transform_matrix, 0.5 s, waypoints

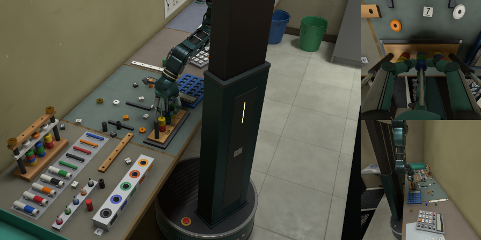R 42 202 86, 0 0 -100, -3 -100 0, 22, tips 0 -19 151, 17 10 151, -16 10 152. Base. Camera -925 877 1008, 61 -47 -63, -61 -80 0
matrix: 1.000 -0.031 -0.001 0.042 -0.031 -1.000 -0.002 0.202 -0.001 0.002 -1.000 0.086; gripper: 0.022; thumb: 0.000 -0.019 0.151; index: 0.017 0.010 0.151; middle: -0.016 0.010 0.152
base: 0.000 0.000 0.000

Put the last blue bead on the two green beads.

matrix: 1.000 -0.031 -0.001 0.042 -0.031 -1.000 -0.001 0.202 -0.001 0.001 -1.000 0.086; gripper: 0.026; thumb: 0.000 -0.022 0.152; index: 0.019 0.011 0.152; middle: -0.019 0.011 0.152
